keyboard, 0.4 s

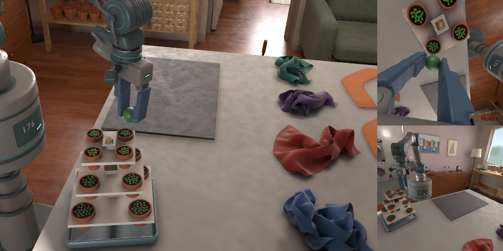R -122 554 844, -6 100 5, -80 -8 60, 31. Base. Camera 1679, 3 57 82, 100 -5 0

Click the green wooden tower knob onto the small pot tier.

> a35 r18 s56 e1 x11
